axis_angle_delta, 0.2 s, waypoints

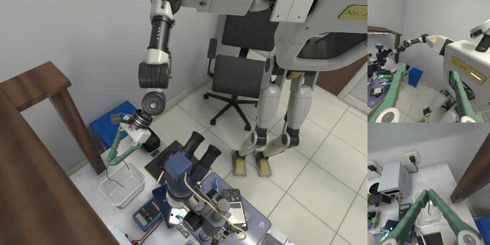R 497 -841 244, 49 -56 -67, -75 -66 1, 0. L 416 48 634, -50 -85 -16, -87 48 12, 124. Camera 856 -642 960, -59 5 -81, 0 100 5

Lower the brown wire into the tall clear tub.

right position: 0.0 -0.6 -8.9; rotation: 0.72 0.69 -0.01 3.4; gripper: 0.0
left position: 0.0 0.0 0.0; rotation: -0.44 0.57 -0.70 0.1
